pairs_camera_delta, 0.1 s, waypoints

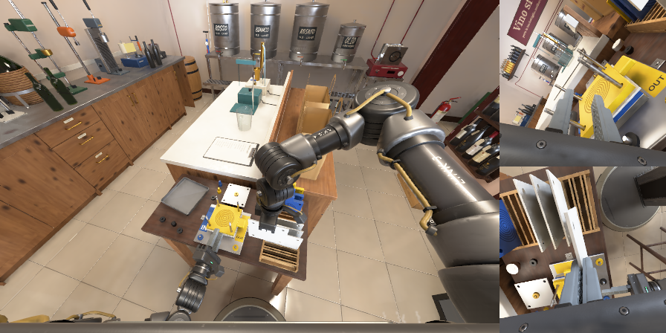R 62 199 565, 0 69 72, -26 70 -67, 3. L -129 275 678, 28 -64 71, 33 76 56, 26. Base. Head 0 46. Camera 1616, 0 -70 -72

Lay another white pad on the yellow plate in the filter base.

R: position x=-60 y=-49 z=-8 rotation rx=-0.2 ry=-7.5 rz=-7.9 grip=-3 | L: position x=-10 y=-35 z=-36 rotation rx=-5.8 ry=+17.5 rz=-18.2 | base forward=+1 left=+0 turn_left=+0.0 | head pan=-0.9 tilt=+0.0
